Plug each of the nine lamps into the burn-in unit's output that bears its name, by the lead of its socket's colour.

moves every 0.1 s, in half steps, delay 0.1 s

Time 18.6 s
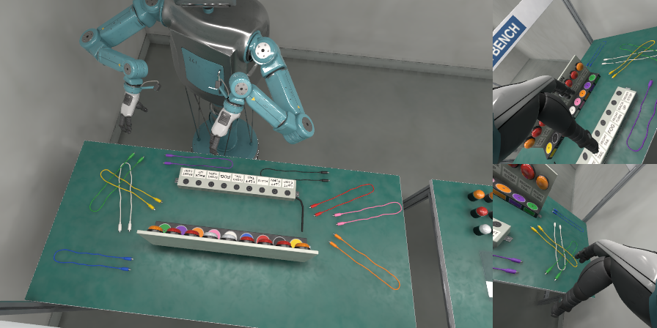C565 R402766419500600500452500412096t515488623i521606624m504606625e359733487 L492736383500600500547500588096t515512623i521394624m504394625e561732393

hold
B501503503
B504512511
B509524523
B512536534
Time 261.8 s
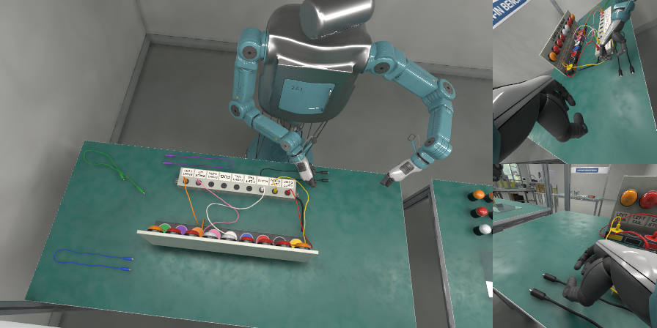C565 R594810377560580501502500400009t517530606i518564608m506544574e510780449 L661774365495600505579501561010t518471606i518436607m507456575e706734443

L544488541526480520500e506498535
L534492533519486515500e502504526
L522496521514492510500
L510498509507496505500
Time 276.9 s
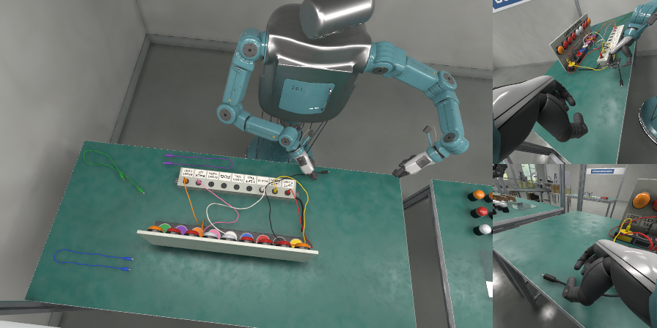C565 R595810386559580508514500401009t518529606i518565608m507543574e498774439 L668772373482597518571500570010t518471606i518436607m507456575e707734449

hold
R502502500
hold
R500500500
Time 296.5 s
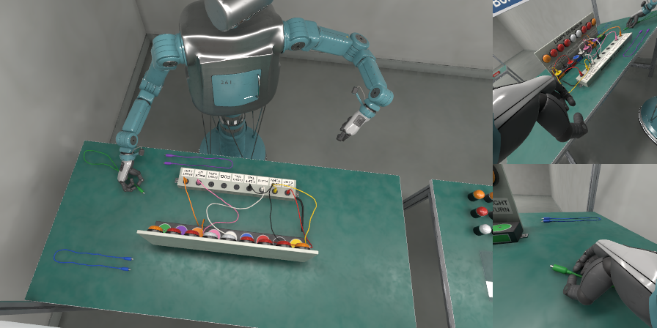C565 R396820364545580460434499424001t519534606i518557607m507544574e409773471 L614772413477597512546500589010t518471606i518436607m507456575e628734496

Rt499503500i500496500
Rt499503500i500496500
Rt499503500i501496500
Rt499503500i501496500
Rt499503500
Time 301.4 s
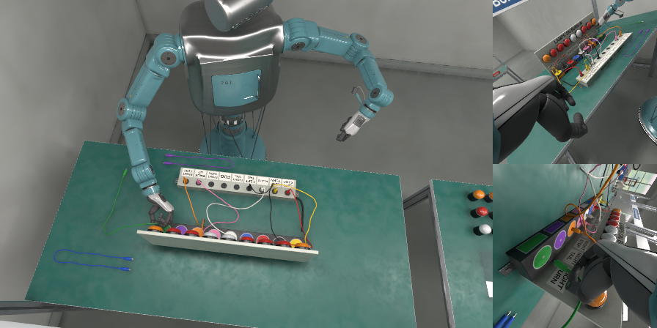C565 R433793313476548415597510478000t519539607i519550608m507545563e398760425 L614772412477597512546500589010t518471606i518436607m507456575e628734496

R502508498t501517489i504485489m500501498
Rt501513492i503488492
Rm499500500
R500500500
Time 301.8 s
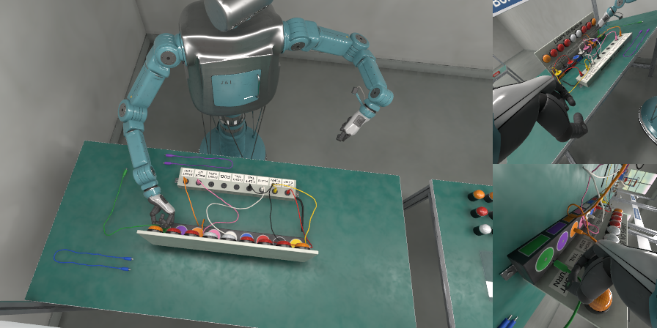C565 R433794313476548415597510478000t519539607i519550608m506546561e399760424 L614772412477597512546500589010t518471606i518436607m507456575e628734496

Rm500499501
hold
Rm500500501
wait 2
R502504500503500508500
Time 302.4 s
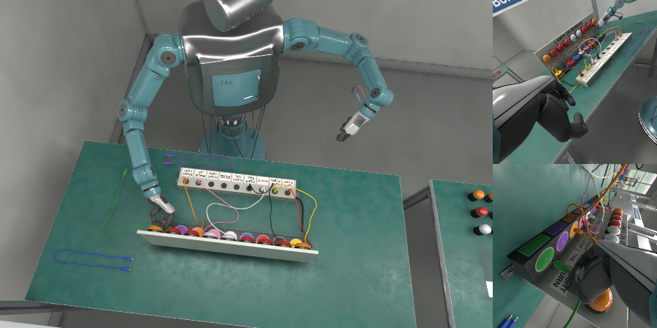C565 R433794313476548415597510478000t519539607i519550608m506545562e399760424 L614772412477597512546500589010t518471606i518436607m507456575e628734496

R502508498506500513500
R504510497509500517500
R504510497509500515500
R502510498506500509500e515506493
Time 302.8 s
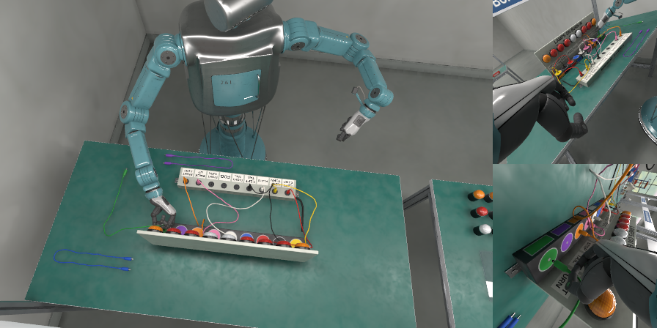C565 R434797313471549418596521479000t519539607i519550608m506545562e401761422 L614772412477597512546500589010t518471606i518436607m507456575e628734496

R500510498
R500510500
R500512500
R500514500
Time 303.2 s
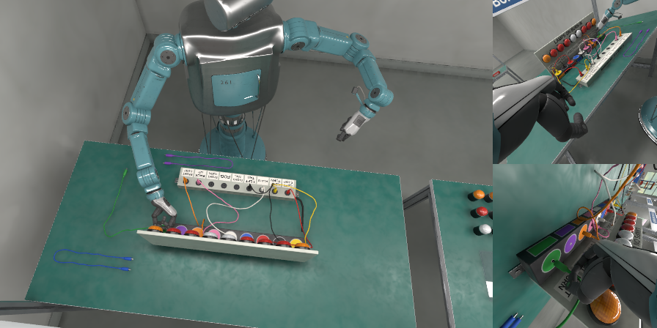C565 R434798312471550418595522479000t519539607i519550608m506545562e402762422 L614772412477597512546500589010t518471606i518436607m507456575e628734496

R500516500t501515490i503487490
R500520502t501517488i504485488
R498524502t501520486i504483486
R498526502t502522485i505481485
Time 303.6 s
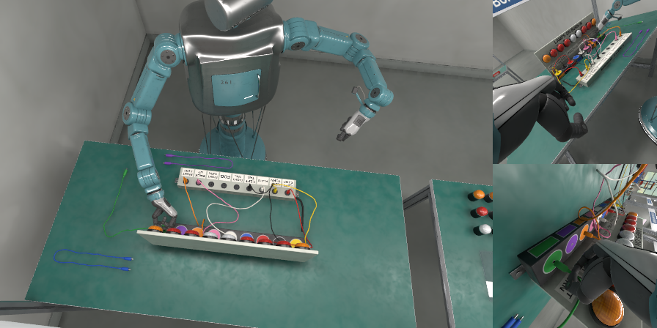C565 R434799312471549418595522479000t519539607i519550608m506545562e403762422 L614772413477597512546500589010t518471606i518436607m507456575e628734496

R499530504502500502500t502524482i505479482
R501534504t503526480i506478480
R499538506
R499530504
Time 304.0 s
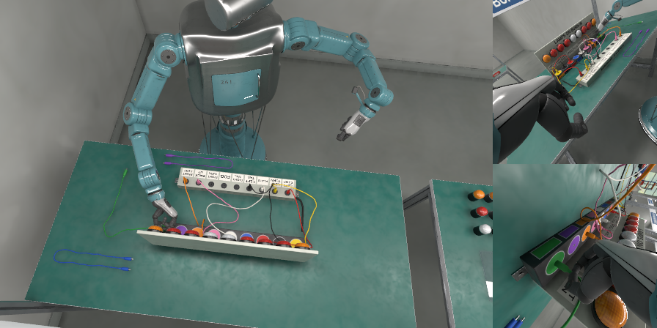C565 R434801312470548417595522479000t519539607i519550607m506545562e403762422 L614772413477597512546500589010t518471606i518436607m507456575e628734496

Rt503525481
R501530504
hold
hold
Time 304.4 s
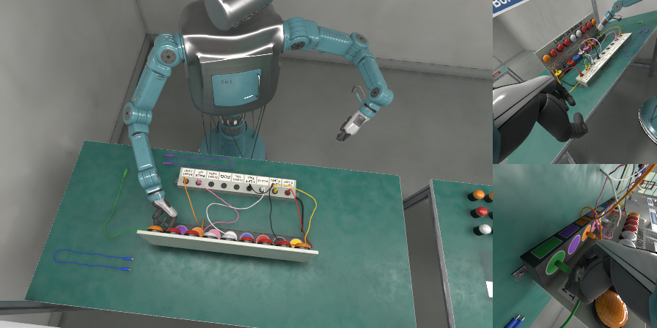C565 R434801312470548417595522479000t519539607i519550607m506545562e403762422 L614772413477597512546500589010t518471606i518436607m507456575e628734496

R500516502502500500500t502523483i505480483m500500501
R500502500500500500500t500511493i502493493m500499505
R500500500t499497499i499508499m500499509
R500500502t498491500i498514500m500499506
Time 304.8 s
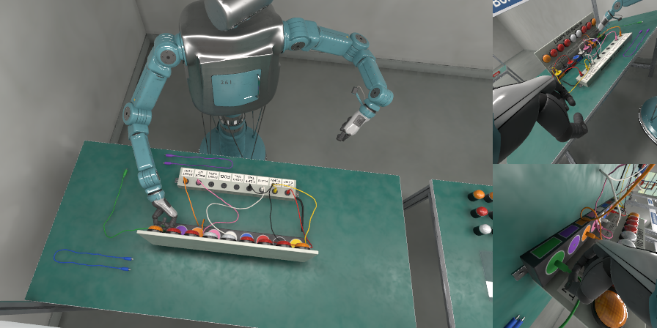C565 R434800312470548418595523479000t519539606i519552607m506544567e403762422 L614772412477597512546500589010t518471606i518436607m507456575e628734496

R507492519t498488500i498515501m500500503
R514478534500500498500t498489501i498509501m500500502
R515452542513502496500t500496500i500502500
R509430543527506491500t500501500i500499500m500500504
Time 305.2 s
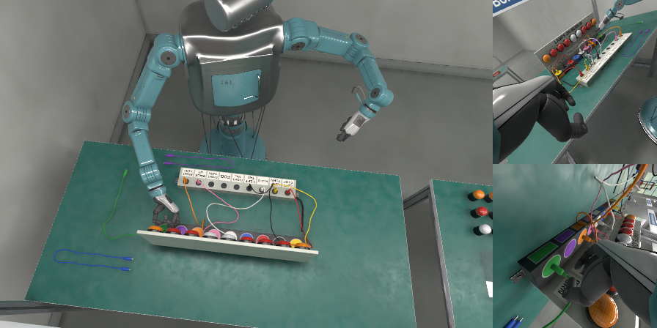C565 R436796318471552419595522479012t517527606i517566608m506544571e401763426 L614772412477597512546500589010t518471606i518436607m507456575e628734496

R489432553538510485500e469476497
R469452566546512482500
R454474577550512481500
R449490580552512481500
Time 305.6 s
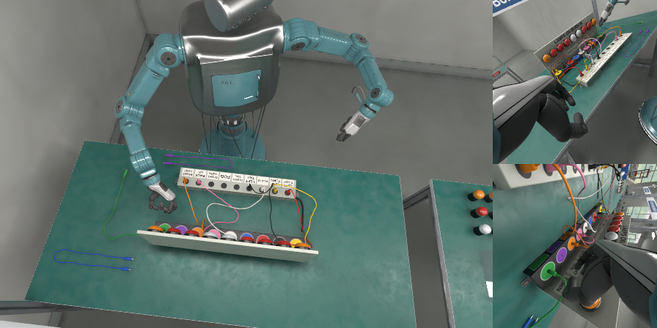C565 R431786332472576441596518478010t517529606i518565608m506544574e393757427 L614772412477597512546500589010t518471606i518436607m507456575e628734496

R449498580553514479500
R451500579555514478500
R457500580555514478500
R463498583553514477500
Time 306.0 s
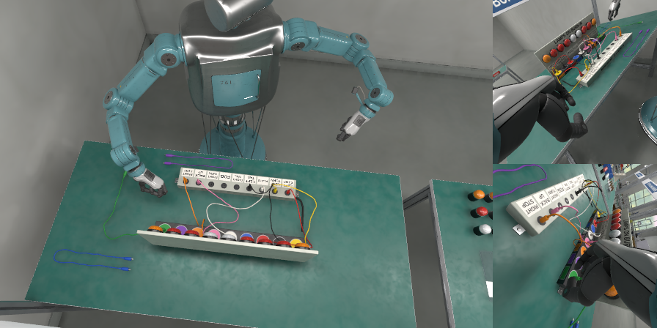C565 R422787350481595475596512474010t517529606i518565608m506544574e385750430 L614772412477597512546500589010t518471606i518436607m507456575e628734496

R468496587553514477500e482486523
R470496588553514477500
R473498590553514475500
R473498590552514473500
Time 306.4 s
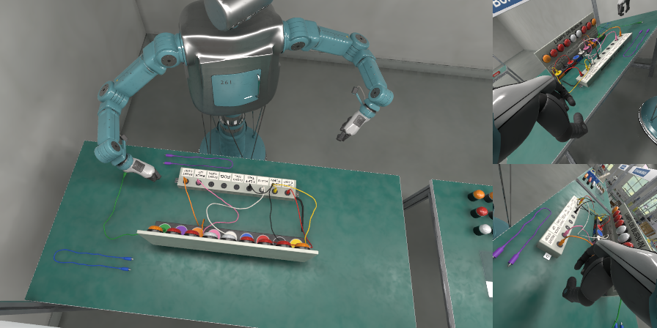C565 R416786369497599513594507468010t517529606i518565608m506544574e381748436 L614772412477597512546500589010t518471606i518436607m507456575e628734496

R475498591550514473500
R475496593549512475500
R476498587543512476500
R479498577535510480500e489494542
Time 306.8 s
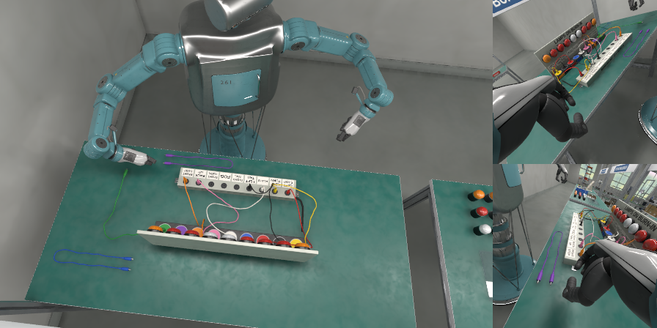C565 R412785389517588543592501460010t517529606i518565608m506544574e379747445 L614772412477597512546500589010t518471606i518436607m507456575e628734496

R484498560526506485500e484482535
R489498540517504491500e486484525
R495500521509502494500
hold
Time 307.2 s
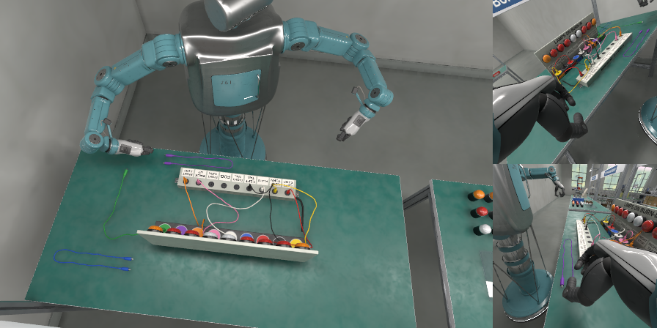C565 R410784399526580554590500457010t517529606i518565608m506544574e376745451 L614772412477597512546500589010t518471606i518436607m507456575e628734496

hold
hold
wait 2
B499494505
B497482514
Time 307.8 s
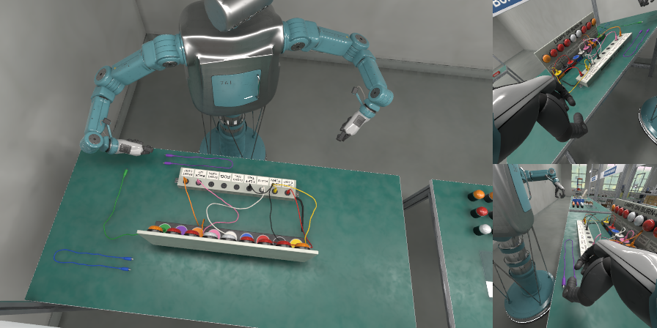C565 R410784399526580554590500457010t517529606i518565608m506544574e376745450 L614772413477597512546500589010t518471606i518436607m507456575e627734497

B494469523
B492457531
B491448538
B491442542
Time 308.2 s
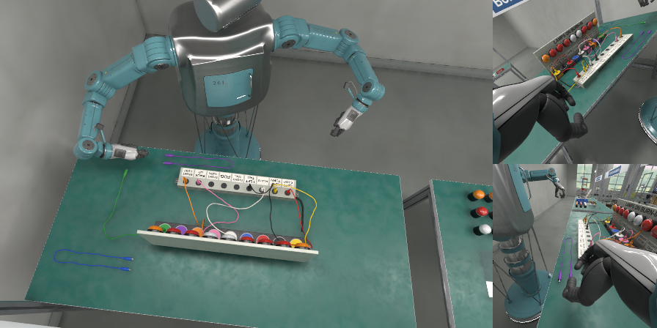C565 R401784392522580556593500464010t517529606i518565608m506544574e361745439 L604772421476597510539500592010t518471606i518436607m507456575e607734507

B490440545
B490439545
B490442543
R500500500 B491448539
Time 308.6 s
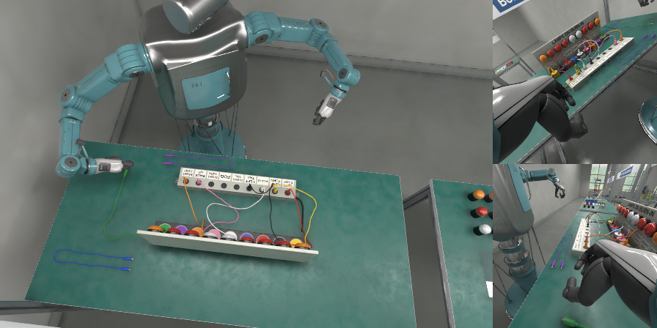C565 R387784377514580559597500477010t517529606i518565608m506544574e342745418 L584772434475597507526500596010t518471606i518436607m507456575e576734520

B493456533
B495466526
B496478517
B498491507
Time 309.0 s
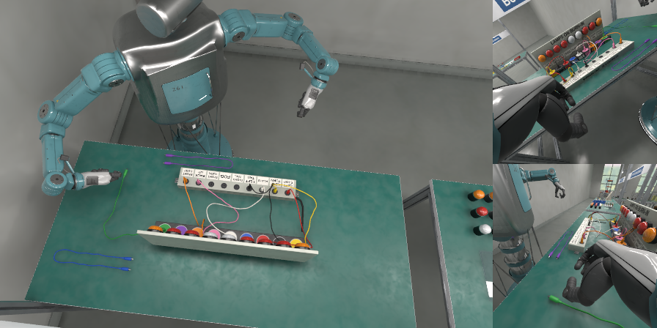C565 R379785366508580560599500487010t517529606i518565608m506544574e331745405 L570772441475597504517500599010t518471606i518436607m507456575e557734525

hold
hold
hold
hold
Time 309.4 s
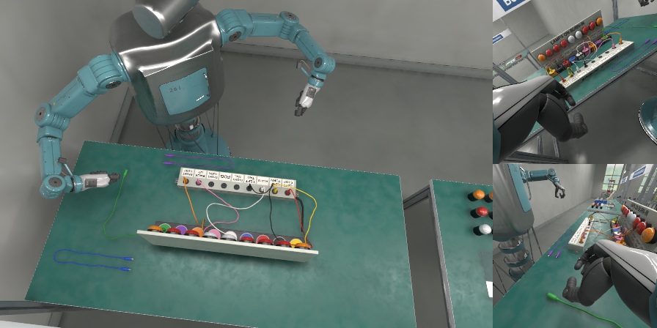C565 R379784366508580560599500487010t517529606i518565608m506544574e331745405 L570772442474597504517500599010t518471606i518436607m507456575e557734526

hold
hold
R500518500
R498538500
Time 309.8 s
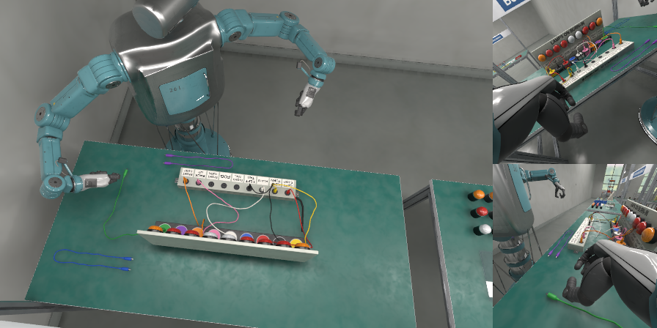C565 R379785366508580560599500487010t517529606i518565608m506544574e332745405 L570772442474597504517500599010t518471606i518436607m507456575e557734525

R496564499
R496580499
R496584503
R499576506
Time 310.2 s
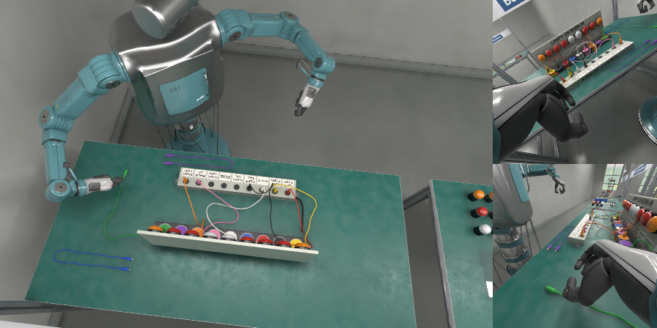C565 R378799366508580560599499487010t517529606i518565608m506544574e335750404 L570772441474597504517500599010t518471606i518436607m507456575e557734525

R499556508
R499538506
R500520502
R500510502
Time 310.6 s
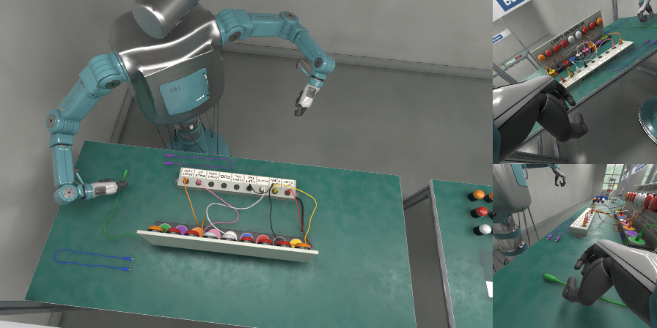C565 R378809367508580560599500487010t517529606i518565608m506544574e338754405 L570772442474597504517500599010t518471606i518436607m507456575e557734525

R500504502
hold
hold
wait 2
R500516510500506500500
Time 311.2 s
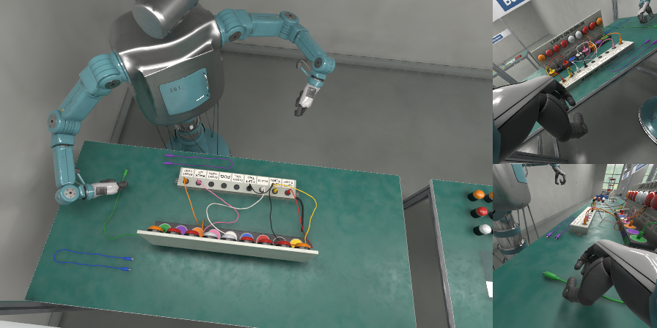C565 R378810367508580560599500487010t517529606i518565608m506544574e338754405 L570772441474597504517500599010t518471606i518436607m507456575e557734525

R501534520500510500500
R502538526500508500500
R504532526
R503526520
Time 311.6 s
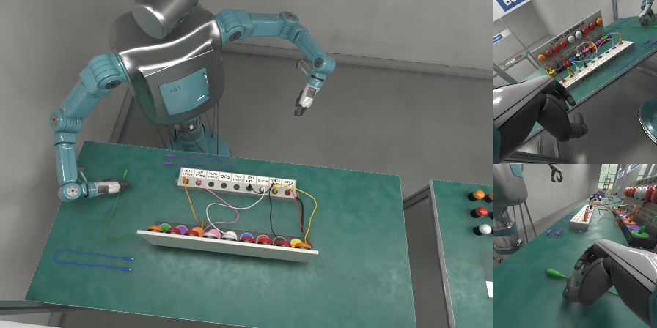C565 R378816371511580559598500482010t517529606i518565608m506544574e338756410 L570772442474597504517500599010t518471606i518436607m507456575e557734525

R503522516
R501518508
R501516504
hold
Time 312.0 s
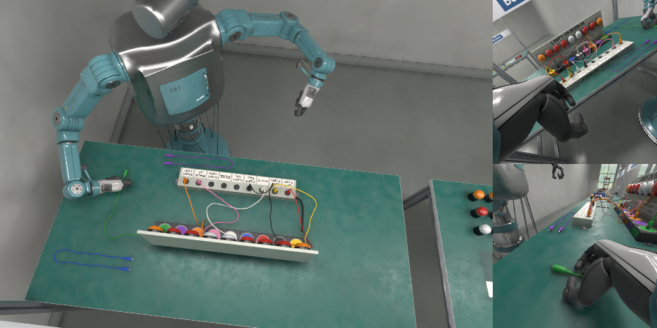C565 R379820374511580559598500482010t518529606i518565607m506544574e339758411 L570772442474597504517500599010t518471606i518436607m507456575e557734525

hold
R500508502i500500501
Rt499501500i500499500
Rt499504499i500496499m500500498
R500508502t500511496i501490496m500500497
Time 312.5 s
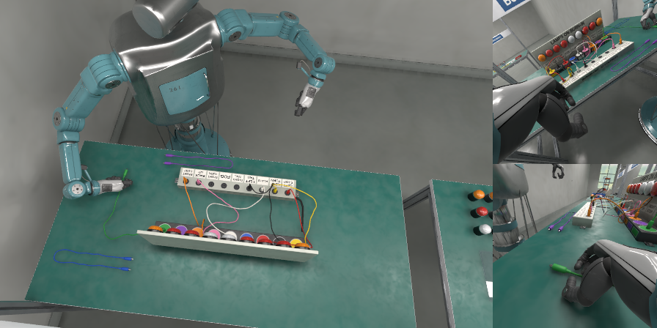C565 R379820374511580559598499482009t519530605i518564607m506544574e339758411 L570772442474597504517500599010t518471606i518436607m507456575e557734525

Rt501519492i503483492m500500497
Rt502522488i504481488m500500497
Rt502518491i503485492m500500497
Rm500500497
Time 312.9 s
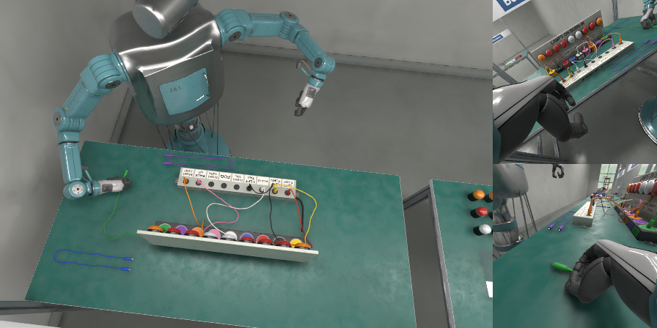C565 R379821374511580559598500482000t519541603i519555604m506544569e339758411 L570772442474597504517500599010t518471606i518436607m507456575e557734525

Rt501517490i503484491m500500497
Rt502518488i504482489m500500497
Rt502519487i504481488m500500497
Rt502520486i504481487m500500497
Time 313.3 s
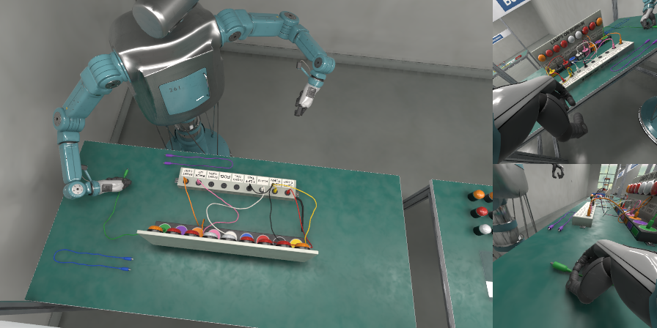C565 R379821374511580559598499482000t519541604i519554606m507544566e339758411 L570772442474597504517500599010t518471606i518436607m507456575e557734525

Ri505480486
R500494502498498502500t503521485m500501498
R503470504496496503500
R508436501488490502500t503521485i505480486
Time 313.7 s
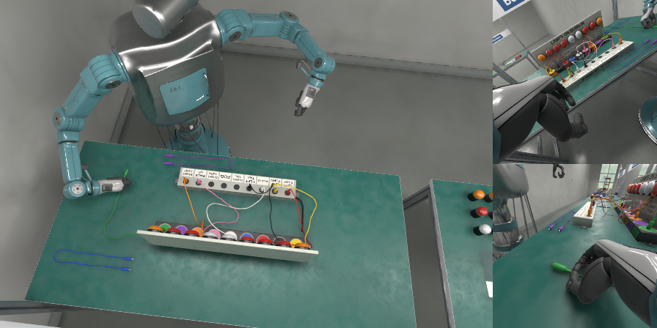C565 R379818374510581558599500484000t519541605i519554607m507545563e338757412 L570772441474597504517500599010t518471606i518436607m507456575e557734525

R516406499476480504500t502518488i504483489m500501498
R526388500466472504500t501514491i503486491
R534382498462466500500i503486491
R545388492459464499500t502517488i504484489
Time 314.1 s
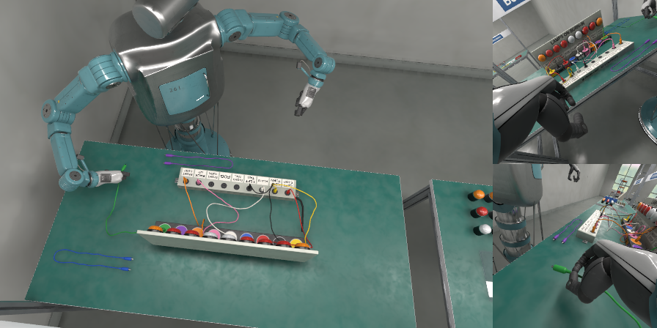C565 R384797373499592539600501502000t519541606i519554607m507546561e330748414 L570772442474597504517500599010t518471606i518436607m507456575e557734525

R556400484457462497500t502519486i504482487m500500501
R570418472457462495500t503522484i505480485
R582440458458462491500t503523482i505478483
R586462447457462487500
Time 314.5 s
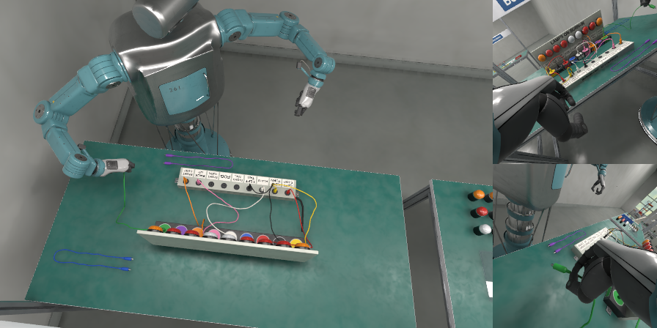C565 R398780366495600508596503529000t519541606i519553607m507546562e331743403 L570772442474597504517500599010t518471606i518436607m507456575e557734525

R589478440457460485500t503524482
R592490442459458483500
R594496445460460478500t503524481i505478482
R600500459461460476500
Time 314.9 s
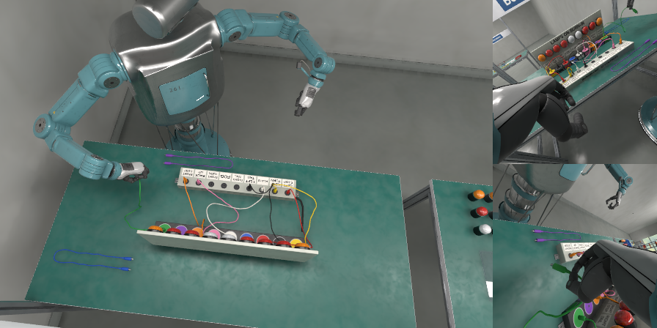C565 R417777354509597478584505554000t519541607i519554608m507546562e339744389 L570772441474597504517500599010t518471606i518436607m507456575e557734525

R605500474461458474500
R607500496463458472500
R605500521467458471500
R600500542471458471500
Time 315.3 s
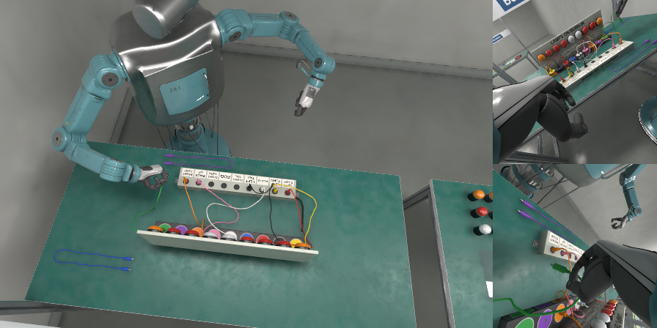C565 R440776351536585461565508576000t519541607i519554608m507546562e352753384 L570772441474597504517500599010t518471606i518436607m507456575e557734525

R597500557472460468500
R598500560476460468500
R601500556478460467500t503521484i505480485e563546512
R608506538482460469500t502518488i504483488m500500499e578544507
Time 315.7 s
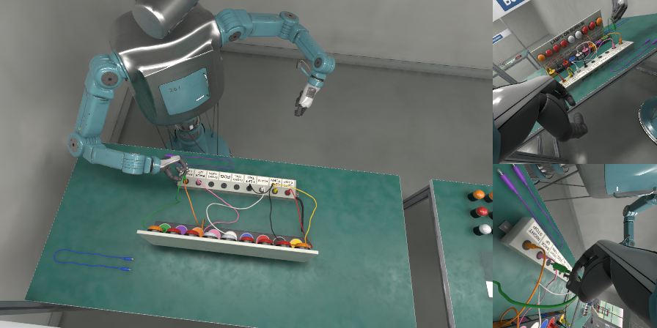C565 R462776363565566462542510590000t519541607i519553608m507546562e363762386 L570772442474597504517500599010t518471606i518436607m507456575e557734525

R613518517484462468500t501514491i503486491
R590540505489468473500i503487491
R547572500493480483500t502516489i504485489
R514580500496490490500t502518487i504482488m500500501
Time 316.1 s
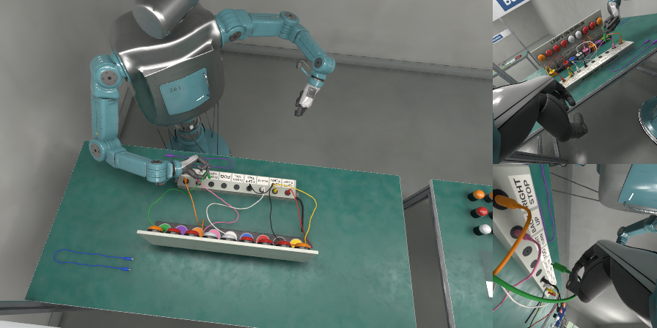C565 R481783366583550474523512597000t519541607i519554608m507546561e378768387 L570772441474597504517500599010t518471606i518436607m507456575e557734525

R500564500t503521485i505481486
R498538498t503523482i505479483
R498522498t502520485i504482486
R498510500t501516489i503485489m500500499
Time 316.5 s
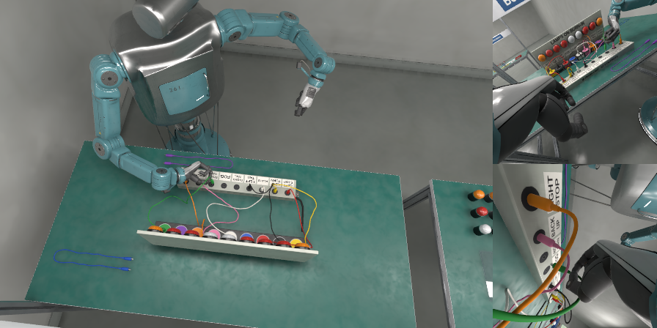C565 R481793366584548475522512597000t519541607i519553608m507546562e378770390 L570772441474597504517500599010t518471606i518436607m507456575e557734525

R500504500t501513492i503488492
hold
Rm500500501
hold
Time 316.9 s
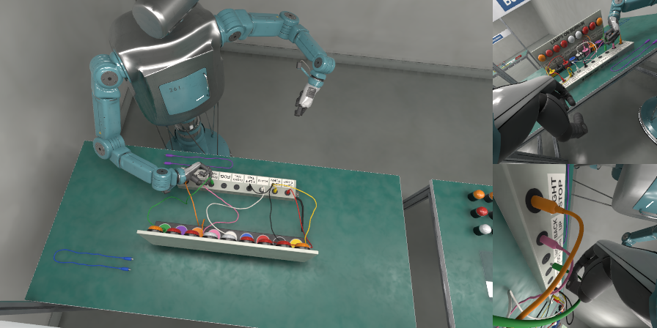C565 R481794366584548475522512597000t519541607i519553608m507546561e378770391 L570772441474597504517500599010t518471606i518436607m507456575e557734525

hold
hold
hold
hold
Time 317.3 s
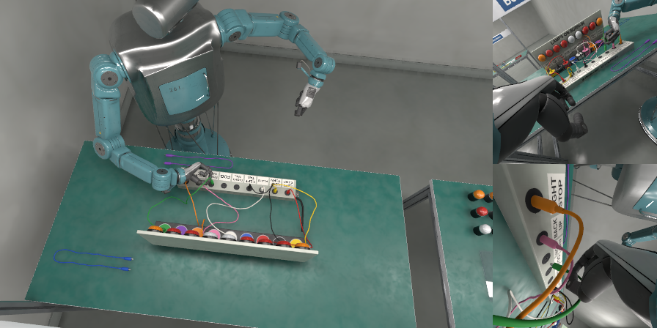C565 R481794366584548475522512597000t519541607i519553608m507546562e378770391 L570772441474597504517500599010t518471606i518436607m507456575e557734525

hold
R496502501500500502500
R494506501503498504500
R492508501503498506500
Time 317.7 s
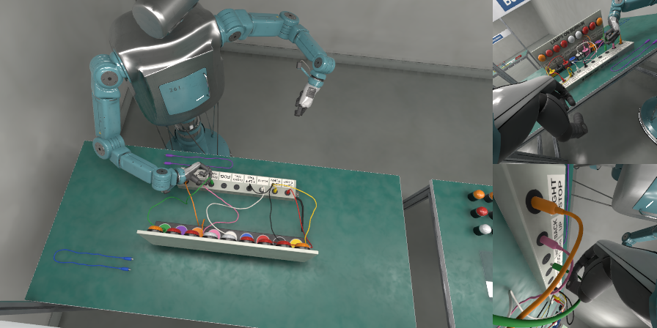C565 R480794366583550476521512597000t519541607i519553608m507546562e378770390 L570772442474597504517500599010t518471606i518436607m507456575e557734525

R494508501503498506500
R496510501
R498512500
R500512500
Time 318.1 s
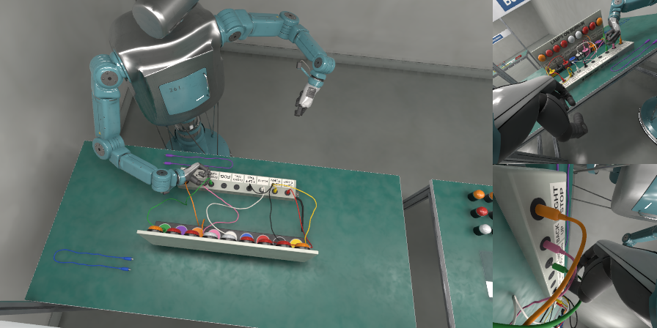C565 R479796366582552477520511597000t519541607i519553608m507546562e378770390 L570772441474597504517500599010t518471606i518436607m507456575e557734525

R502510500
R502512500
R504514499t501515490i503486490
R504518499t502518488i504483488
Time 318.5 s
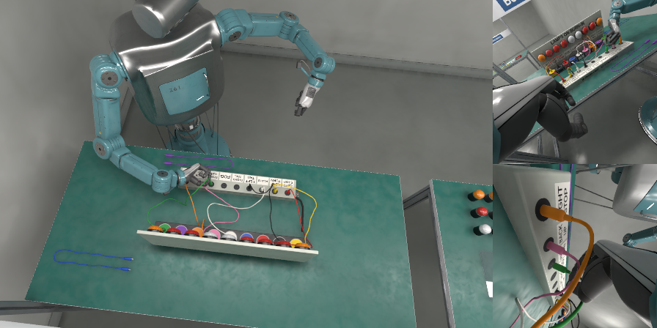C565 R480798366583552477520511597000t519541607i519553608m507546562e378770390 L570772442474597504517500599010t518471606i518436607m507456575e557734525

R502520500t502520485i504481486
R500524502t503522483i505480484
R500530502t503524481i505478482
R502528502t504525480i506477481
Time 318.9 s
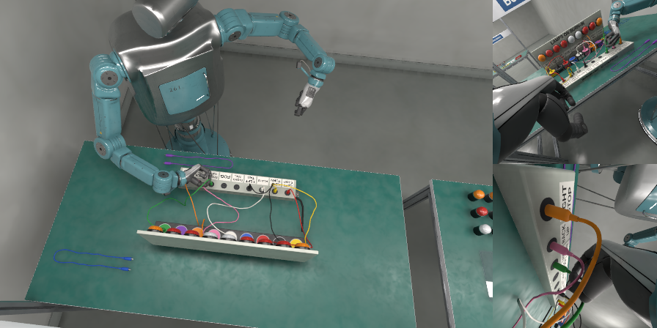C565 R480799366583551477520511597000t519541607i519553608m507546562e379770391 L570772442474597504517500599010t518471606i518436607m507456575e556734525

R500530502
R498532500
hold
hold
R500516500500500502500t504524481m500499500
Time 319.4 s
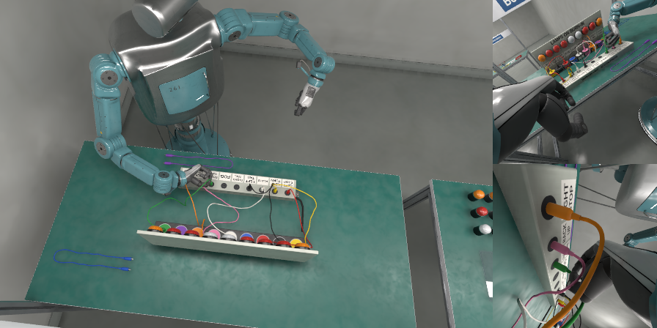C565 R480799366583551476521512597000t518541606i519553608m507546562e379770391 L569772442474597504517500599010t518471606i518436607m507456575e556734525

R500504500500500500500t502517488i504484488m500499503
R500500500t500502497i501499496
R496498501t499490501i499510500m500497508
R480490503502500502500t499487502i499511500m500499509
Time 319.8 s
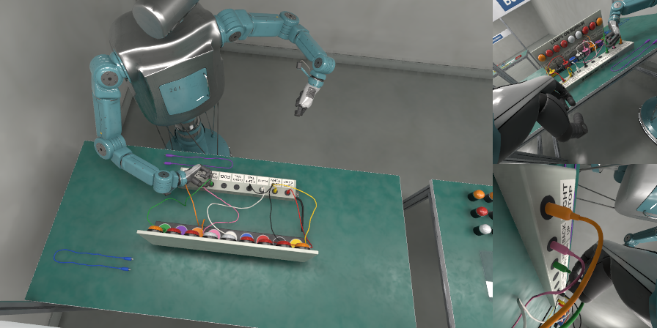C565 R480799366583551476521512597000t519540606i519555606m507544566e379771391 L570772441474597504517500599010t518471606i518436607m507456575e557734525

R466476506504500510500t498487502i498510501
R480454491513502526500t499495499i499504500m500501504
R500434478519504539500
R487428494521504539500t500501499
